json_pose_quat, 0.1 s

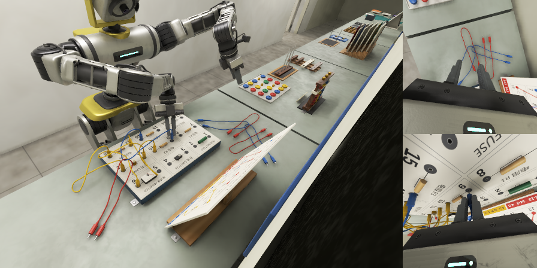R 298 36 871, 49 -29 -82, 51 86 0, 11. L 378 329 1060, 24 41 -88, 86 -50 0, 37. Base. Camera 779 -411 1470, -44 60 -67, 74 66 11
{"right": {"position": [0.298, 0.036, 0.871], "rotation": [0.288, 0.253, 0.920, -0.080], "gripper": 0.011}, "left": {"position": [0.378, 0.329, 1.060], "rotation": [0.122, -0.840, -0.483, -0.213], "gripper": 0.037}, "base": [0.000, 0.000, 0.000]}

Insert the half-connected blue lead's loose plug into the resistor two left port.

{"right": {"position": [0.298, 0.037, 0.866], "gripper": 0.000}, "left": {"position": [0.379, 0.329, 1.060]}}
